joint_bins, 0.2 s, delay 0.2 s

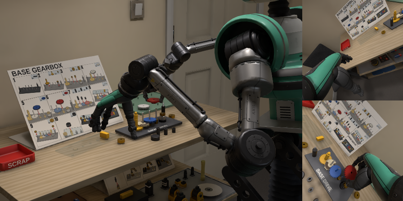R joints 88 35 -92 103 47 -66 65, 544 -30 114, 0 0 -100, 97 23 0, 28, tips 15 17 124, 15 76 125, 7 44 66, -10 40 58, -21 40 53. L joints -21 33 58 134 63 -91 -8, 315 456 174, 0 0 -100, -100 0 0, 96, tips 15 12 123, 21 -106 124, 4 -106 125, -13 -107 122, -28 -104 102. Torso joints 233. Base. Camera -413 1284 580, 57 -77 -28, -80 -59 0

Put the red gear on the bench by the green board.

125 115 124 92 133 144 117 35 128 128 128 128 128 128 128 128 128 128 128 128 128 129 127 128 128 128 128 128 128 128 255 128 128 128 128 128 128 128 128 128 128 128 128 128 128 128 128 128 128 128
